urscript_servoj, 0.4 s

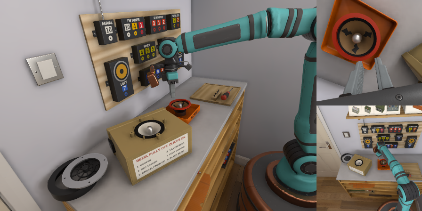R joints -10 3 97 0 80 -21, 679 109 957, 0 0 -100, -51 86 0, 22. Camera 377 824 1301, 43 -78 -46, -90 -43 -10
servoj([-0.1732, 0.0546, 1.6849, 0.0041, 1.4018, -0.3681])
rq_move(203)

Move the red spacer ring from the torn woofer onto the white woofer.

servoj([-0.0446, 0.0516, 1.7498, -0.0027, 1.3352, -0.5128])
